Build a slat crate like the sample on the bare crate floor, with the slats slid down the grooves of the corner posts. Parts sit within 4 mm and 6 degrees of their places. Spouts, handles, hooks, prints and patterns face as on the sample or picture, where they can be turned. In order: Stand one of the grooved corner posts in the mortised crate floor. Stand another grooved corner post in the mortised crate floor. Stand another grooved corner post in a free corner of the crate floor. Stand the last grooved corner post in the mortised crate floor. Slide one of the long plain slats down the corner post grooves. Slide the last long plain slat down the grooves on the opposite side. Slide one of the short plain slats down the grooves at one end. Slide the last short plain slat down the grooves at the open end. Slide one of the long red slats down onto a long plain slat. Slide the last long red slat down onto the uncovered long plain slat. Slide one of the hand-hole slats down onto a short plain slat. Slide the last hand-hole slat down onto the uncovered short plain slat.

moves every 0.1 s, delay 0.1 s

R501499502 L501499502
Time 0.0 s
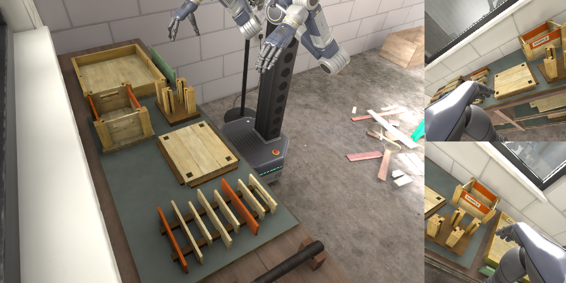C542 R463615542500600500410500456096t515488623i521606624m504606625r487607622l472604602e535618576 L543616482489599500568508573096t515512623i521394624m504394625r487393622l472396602e615628511

R501497502 L501497501
R500492501e500492500 L500491501e500493500
R500485501e500485500 L500484502e499486501
R501478502e500479500 L500478502e500480500
R501474502e499476499 L501474502e501475498
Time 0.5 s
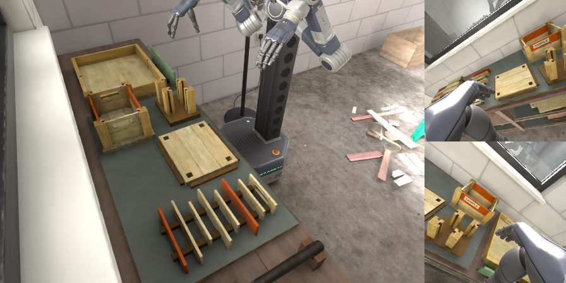C542 R463609542500600500410500456096t515488623i521606624m504606625r487607622l472604602e535611576 L543609482489599500568508573096t515512623i521394624m504394625r487393622l472396602e615621510

R500474502e499476499 L501474501e501475498
R500477501e500478499 L500477501e500478499
R500480501e500480500 L500479502e500481500
R501480501e500480500 L500479502e500481501
R501479502e501480500 L501479502e500481501
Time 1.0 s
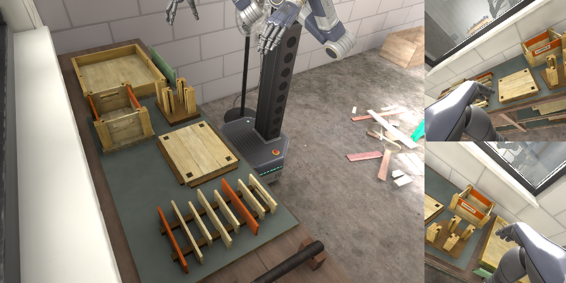C542 R462596542500600500410500456096t515488623i521606624m504606625r487607622l472604602e535599575 L543597482489599500568508573096t515512623i521394624m504394625r487393622l472396602e615608509

R501479502e500480500 L501479502e500481501
R501479502e500480500 L501479502e500481501
R500482502e501482501 L500482501e499483503
R500489501e502487502 L500489501e498490505
hold
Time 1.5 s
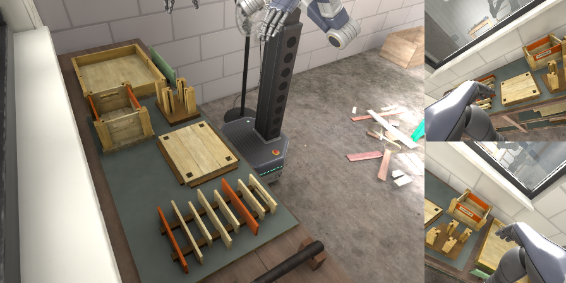C542 R462586542500600500410500456096t515488623i521606624m504606625r487607622l472604602e535589576 L543587482489599500568508573096t515512623i521394624m504394625r487393622l472396602e615599511

hold
hold
hold
hold
hold
B501504500
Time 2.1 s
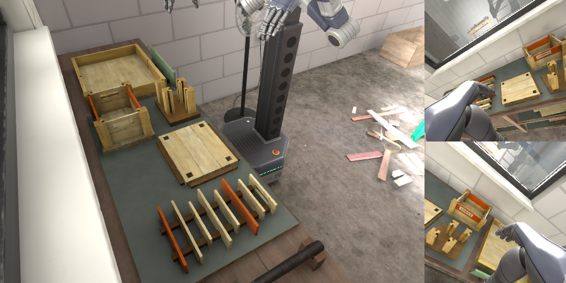C542 R462586542500600500410500456096t515488623i521606624m504606625r487607622l472604602e535589576 L543587482489599500568508573096t515512623i521394624m504394625r487393622l472396602e615599511

B503511501
B505518502
B506525502
B507531502
B509536503
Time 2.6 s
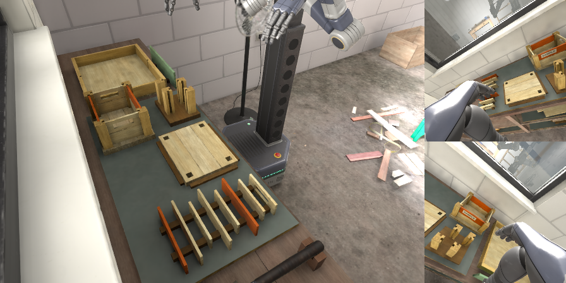C542 R465586531500600500411500455096t515488623i521606624m504606625r487607622l472604602e538589565 L546587471489599499568508573096t515512623i521394624m504394625r487393622l472396602e618599500

B510541503
B511546504
B512549504
B513552504
L501499501 B513555504
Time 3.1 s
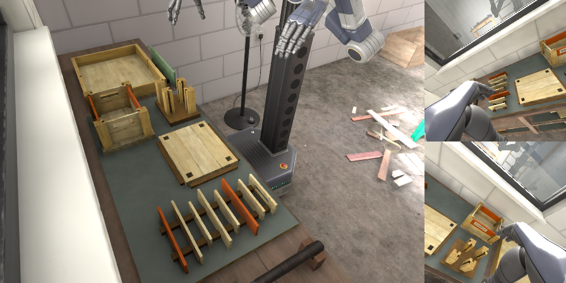C542 R472586503500600500411500454096t515488623i521606624m504606625r487607622l472604602e544589538 L554587445489599499567508574096t515512623i521394624m504394625r487393622l472396602e625599475

B514558505
B514558505
R501499502 B514558505
B514558504
B514557504
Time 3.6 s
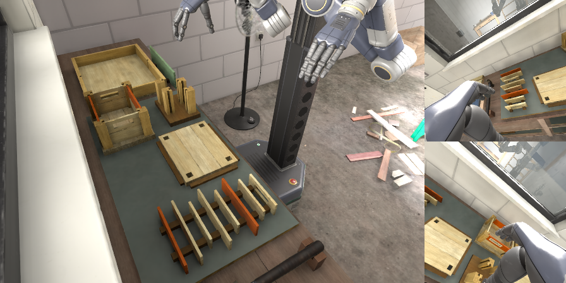C542 R482586469500600500412500452096t515488623i521606624m504606625r487607622l472604602e553589506 L565587412489599499565508575096t515512623i521394624m504394625r487393622l472396602e635599443

B513554504
B513551504
B512547504
B511543504
B509538503
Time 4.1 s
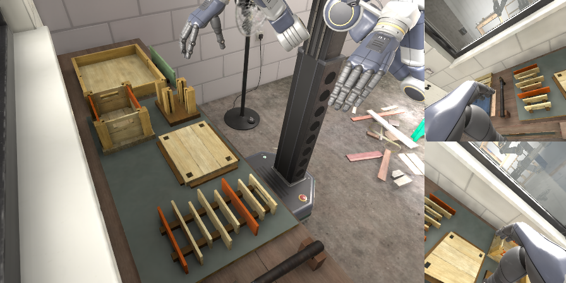C542 R490586440500600500413500451096t515488623i521606624m504606625r487607622l472604602e561589478 L574587384489599499564508576096t515512623i521394624m504394625r487393622l472396602e644599417

B508533503
B506528502
B505521502
B504514501
B502508501
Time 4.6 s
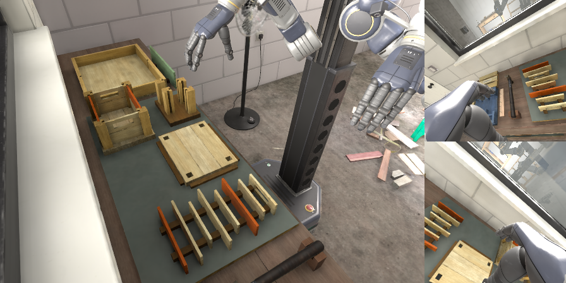C542 R495586425500600500413500450096t515488623i521606624m504606625r487607622l472604602e565589464 L580587370489599499564508577096t515512623i521394624m504394625r487393622l472396602e649599403

hold
hold
hold
hold
hold
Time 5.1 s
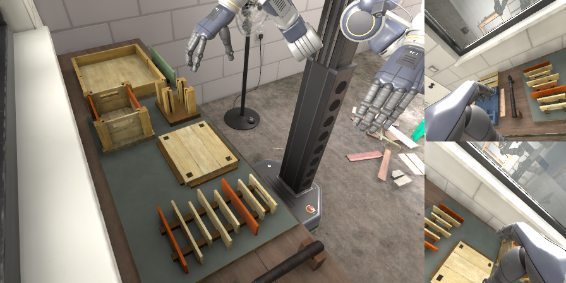C542 R495586425500600500413500450096t515488623i521606624m504606625r487607622l472604602e565589463 L579587370489599499564508577096t515512623i521394624m504394625r487393622l472396602e649599403

hold
hold
hold
hold
hold
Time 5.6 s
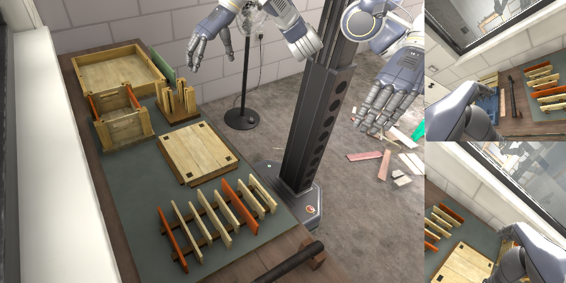C542 R495586425500600500413500450096t515488623i521606624m504606625r487607622l472604602e565589463 L580587370489599499564508577096t515512623i521394624m504394625r487393622l472396602e649599403

hold
Li501500500r500507501l500501500
Li502500500m501500500r500533498l502518507
Lm502500500r502562474l505549500
Li502500500r502556453l507563475
Lr503533451l505546453
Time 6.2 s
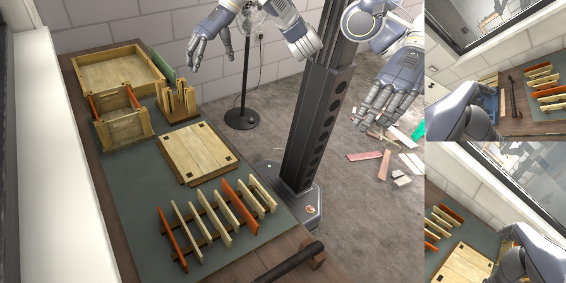C542 R495586425500600500413500450096t515488623i521606624m504606625r487607622l472604602e565589463 L580587370489599499564508577096t515512623i523394624m506394625r489453599l476444603e649599403

Lr502508471l503518460
Ll500501479
Ll501500496
Lr500499496l501499496
Ri501500500r500494501l500499500
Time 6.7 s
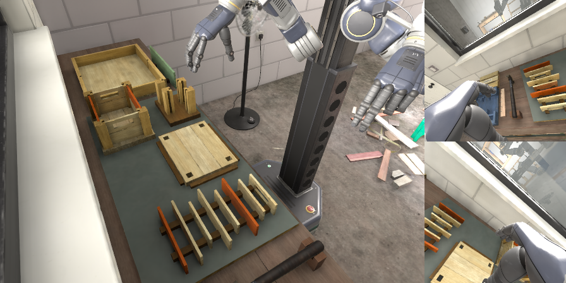C542 R495586425500600500413500450096t515488623i521606624m504606625r487607622l472604602e565589463 L580587370489599499564508577096t515512623i524395624m506394625r490461569l479462562e649599403

Ri502500500m501500500r500467498l502482507 Lr500500498l500500499
Rm502500500r502438474l505451500 Lr500500499l500500499
Ri502500500m502500500r502444453l507437475
Rr503467451l505454453 Ll500499500
Rr502492471l503482460
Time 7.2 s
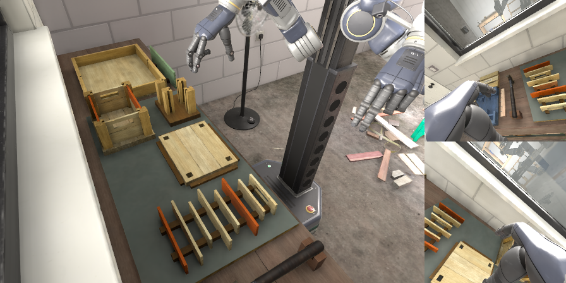C542 R495586425500600500413500450096t515488623i524605624m506606625r490541580l478539582e565589463 L580587370489599499564508577096t515512623i524395624m506394625r490460566l479461559e649599403

Rl500499479
Rl501500496
R499502505t500507501i500490501m500492500r500501496l501501496 Lt500493501i500510501m500508500
R497507511502500501500t500512501i500485501m500488500 Lt500488501i500515501m500512500e504497503
R494514520504500502500t500512501i500486500m500488500l500501498 Lt500488501i500514500m500512500
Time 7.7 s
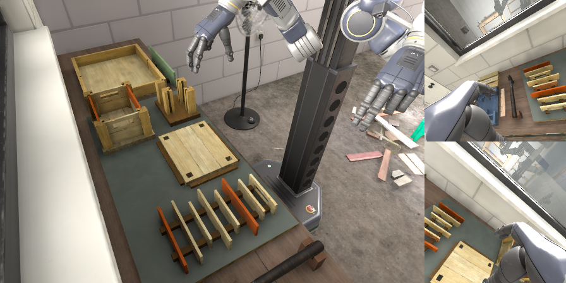C542 R494588427500600501413500450089t515494624i524596626m506600625r490540567l479539560e565590463 L579587370489599499564508577089t515506624i524404626m506401625r490460566l479461560e650598403

R492522529505500503500t500513500i500489500m500488500 Lt500487500i500511500m500512500
R490527535506500504500t500512500i500495500m500488500 Lt500487500i500512500m500512500
R488529537507500504500t500506500i500495500m500495500 Lt500487500i500513500m500512500
R488530538507500503500t500505500m500495500e499527518 Lt500487500i500512500m500512500
R488530538507500503500t500507500i500496500r500500499l500500499e500527520 Lt500489500i500512500m500512500
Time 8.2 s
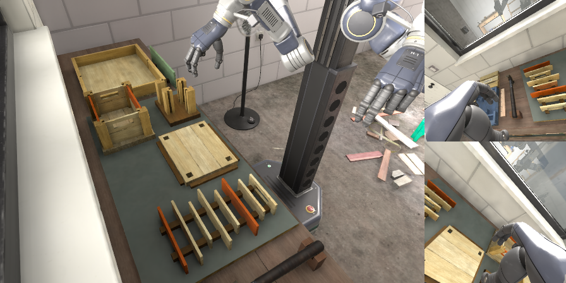C542 R487602445493599513413500450062t515508624i524585625m506586625r490540566l479539560e564605472 L579587370489599499564508577051t515487624i524423625m506419625r490460566l479461560e650598404

R489529538507500504500t500502500i500499500l501500500e498528524 Lt500490500i500511500m500512500
R488529538507500504500l500500501e497529527 Lt500491500i500505500m500511500
R488530538507500504500l500500501e497529530 Lt500492500i500503500m500505500
R488530538507500504500 Lt500497500i500501500m500504500
R488529538506501504500 Li500502500
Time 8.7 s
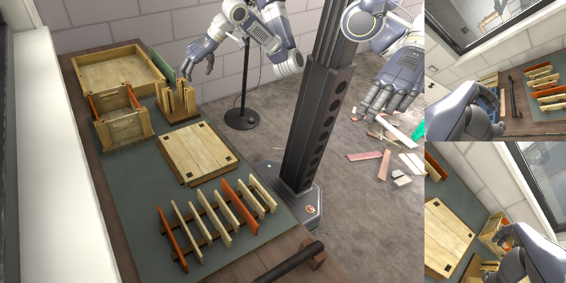C542 R480619466485595526413500450058t515510624i524583625m506584625r490540566l479539560e562621488 L580587370489599499564508577027t515474624i524433625m506432625r490460566l479461560e650598404

R488530538506501504500 Lt501492498i499506499m500506498r500499498l500500498
R489530538507500503500 Lt500497499i500502499m500501499r499500500l500500499
R489530537507500503500e489523557 Lt500499500i500499500m501499500
R490527533506500503500e485518561 Lr500500501l500500501
R493519524504500503500
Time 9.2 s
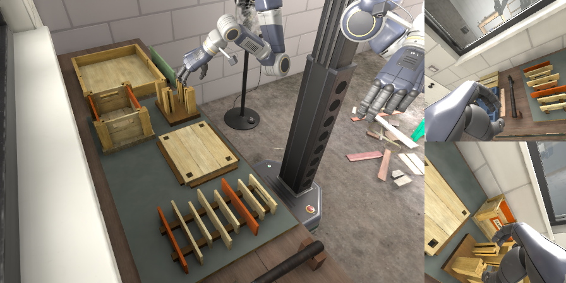C542 R473636486479590538413500450058t515510624i524584625m506584625r490540566l479539560e555634517 L580587370489599499564508577023t515472624i524434625m507434625r490460566l478461559e650598404

R495513515502500502500
R496510512501500501500 Lt500501500
R495511514502500501500 L500499501
R496514516
R497516514501500500500
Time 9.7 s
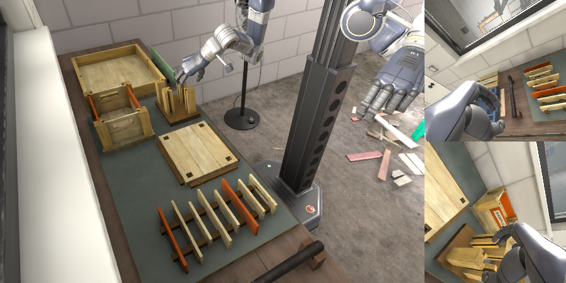C542 R470643493476588541413500450058t515510624i524584625m506584625r490540566l479539560e534633548 L579587370489599499564508577024t515473624i524434625m507434625r490460566l478461560e650598404

R498514511501500500500e498494520
R500508506e503498507
hold
hold
R500499501
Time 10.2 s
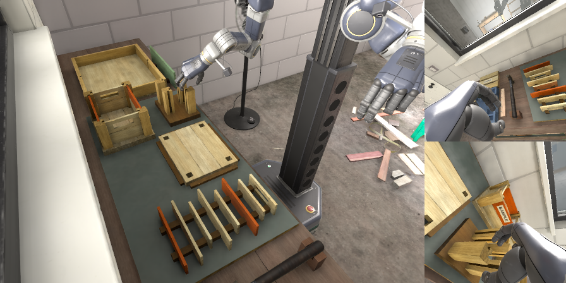C542 R469647496476588542413500450058t515510624i524584625m506584625r490540566l479539560e533631553 L579587370489599499564508577024t515473624i524434625m507434625r490460566l478461560e650598404

hold
hold
R501499502 L501499503
hold
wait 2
R500508501t500505500i500495500m500495500
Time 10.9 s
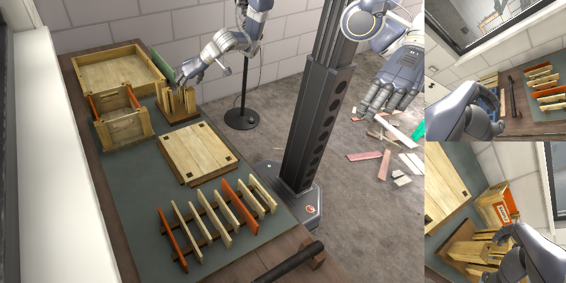C542 R469646496476588542413500450058t515510624i524584625m506584625r490540566l479539560e533631554 L580587370489599499564508577024t515473624i524434625m507434625r490460566l478461560e650598404

R500516501
R500521501t500505500i500495500m500495500
R500523501500499500500t500504500i500495500m500495500
R500521501t500504500i500495500m500495500
R501516501t500504500i500495500m500495500
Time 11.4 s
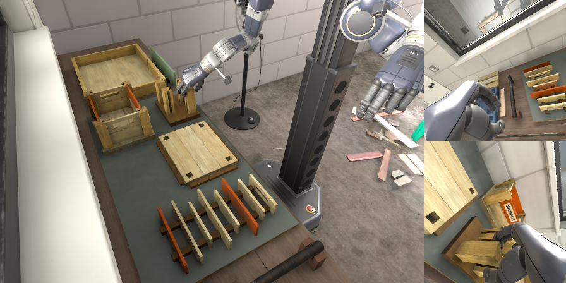C542 R469657496476588542414500450044t515517624i524576625m506576625r490540566l479539560e532629560 L580587370489599499564508577024t515473624i524434625m507434625r490460566l478461560e650598404

R501509500t500504500i500495500m500495500
R500504501t500504500i500495500m500495500 L501499501
Rt500504500i500495500m500495500
Rt500504500i500495500m500495500
Rt500499500i500499500m500495500
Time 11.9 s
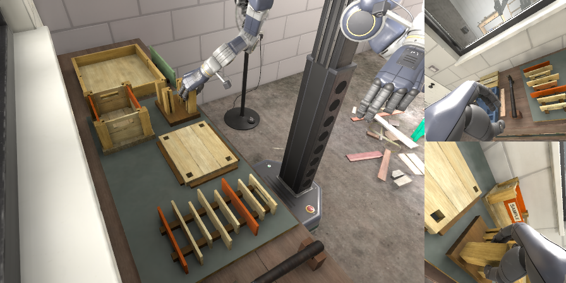C542 R469660496476588542414500450033t515521625i524569626m506569626r490540566l479539560e532628560 L580587370489599499564508577024t515473624i524434625m507434625r490460566l478461560e650598404

R501498501t500505499i500498499m500498499l500500499e497499501
R501491501t500511498i499496499m500497498r500500498l500500497e497500499
R501481500t501517496i499494498m500495497r500500497l501500497e500504493
R503470495t501515497i499494499e504509481
R506465489t501514497i499493499m500492498r500500497l501501497e515515464
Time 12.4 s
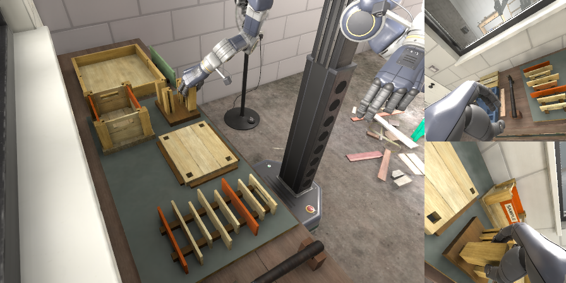C542 R469652495476588541414500449031t515523624i523569625m506569625r490540563l479539557e532630557 L580587371489599499564508577024t515473624i524434625m507434625r490460566l478461560e650598404

R514476477r500500497e527518449
R521490464e529514444
R523496457r500500497l500500498
R523499456
R523501457
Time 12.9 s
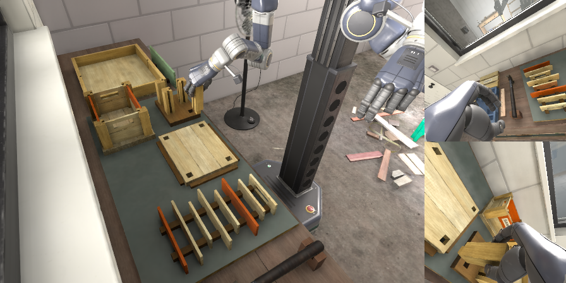C542 R480645476476588542414500450030t515523624i523568625m506569625r491540559l479540554e546636529 L580587370489599499564508577024t515473624i524434625m507434625r490460566l478461560e650598404

R523501458r499501498l500501498
R524501457
R524501457e520490464
R523502457r500501499l500501499e520488466
R523503457
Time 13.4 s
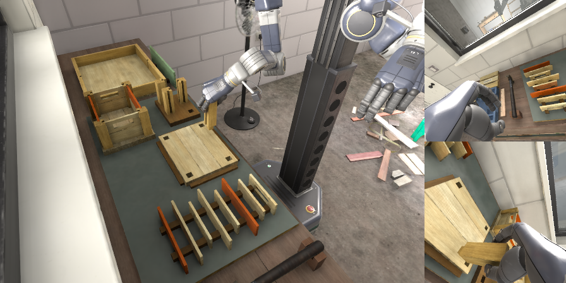C542 R494646451476588542414500450030t515523624i523568625m506569625r490541557l478541552e558632509 L580587370489599499564508577024t515473624i524434625m507434625r490460566l478461560e650598404

R523503458499501500500
R523503458r500501499
R523503459
R521504462
R516508472
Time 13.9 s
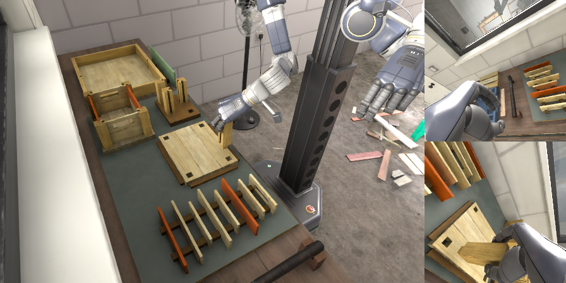C542 R507649428476588542413500451030t515523624i523568625m506569625r490542556l478542551e564623492 L580587370489599499564508577024t515473624i524434625m507434625r490460566l478461560e650598404

R510511484
R504507494
hold
hold
hold
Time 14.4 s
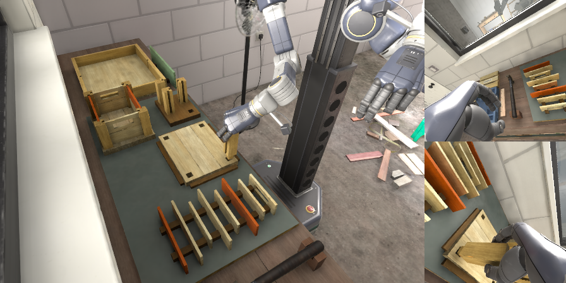C542 R509652423476588542413500451030t515523624i523568625m506569625r490542556l478542551e564621490 L580587370489599499564508577024t515473624i524434625m507434625r490460566l478461560e650598404

R498502502501500498500
R495504502503500497500e501495493
R496504501
R499505501
R500506502
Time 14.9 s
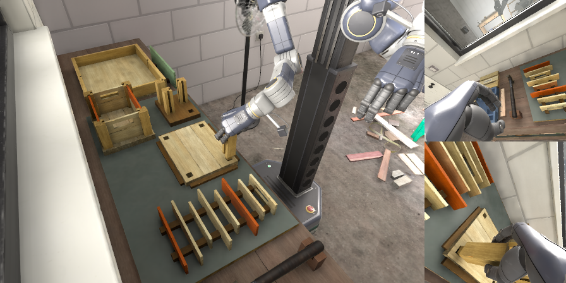C542 R508654423478587544413504451030t515523624i523568625m506569625r490542556l478542551e564620488 L580587370489599499564508577024t515473624i524434625m507434625r490460566l478461560e650598404

R501506502
R501506501
R501507501500500499500
R500507502
hold
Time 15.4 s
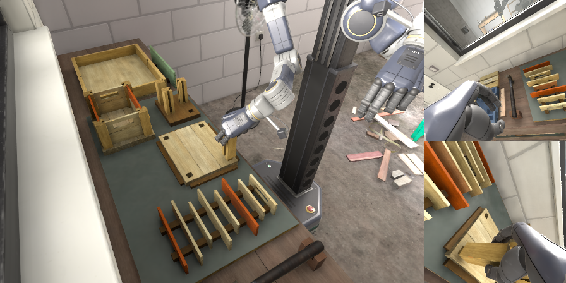C542 R508655423478587544413503451030t514523624i523567625m506569625r490542556l478542551e563621489 L580587371489599499564508577024t515473624i524434625m507434625r490460566l478461560e650598404

hold
hold
R501511502500501499500
R501516502
R502520503501501499500
R502523504
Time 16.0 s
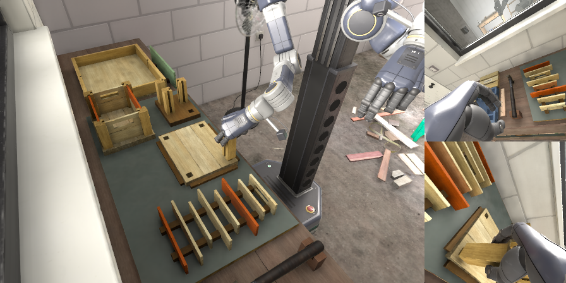C542 R508657423478587544412502452030t513522624i523567625m506568625r490542556l478542551e563621488 L580587371489599499564508577024t515473624i524434625m507434625r490460566l478461560e650598404

R501525503501501498500
R501525504
R502520504
R502518505501501497500
R501511504
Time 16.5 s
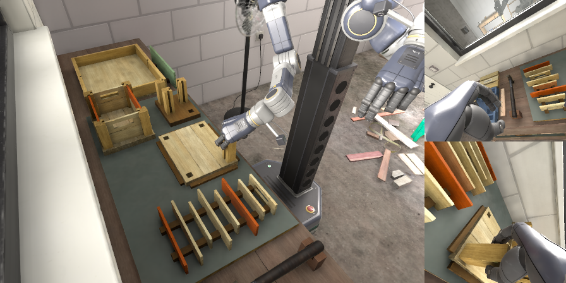C542 R508660423478587544412501453030t513522624i523566625m506568625r491542556l478542551e562621488 L580586371488599499564508577024t515473624i524434625m507434625r490460566l478461560e650598404

R500503503501500497500
R500502503
hold
hold
hold
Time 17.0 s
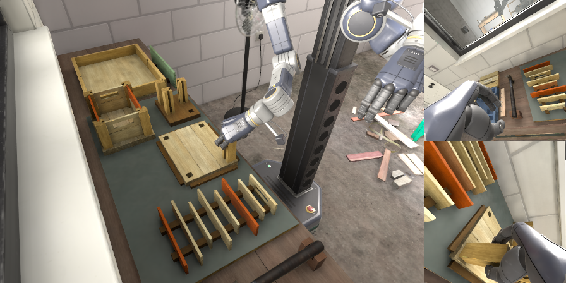C542 R508660423479587544412503453030t514522624i523566625m506568625r490542556l478542551e562621488 L580587370489599499564508577024t515473624i524434625m507434625r490460566l478461560e650598403

R500501503t501511498i500496499m500495498r500501500
R500500502t500504500i500499500m500498500r500501500
R500499502t500499500i500501500m500501500r500499500
Rt500498500i500502500m500502500r500499500
R501499502t500497500i500503500m500503500
R501496502t500496500i500504500m500504500
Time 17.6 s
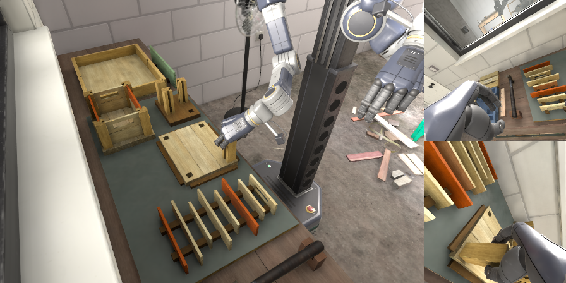C542 R508660423480587545412504453034t514520624i523568625m507570625r490542556l478542551e562621488 L580587370489599499564508577024t515473624i524434625m507434625r490460566l478461560e650598403

R500487502t500489500i500514500m500512500r500500503l500499501
R500476501t501491500i500513500m500512500r500499504l500498505
R500463501i501510500r500499507l500499504e507491491
R498454504500498500500i501504500l500499503
R490463517500492500500r500499504l501498503
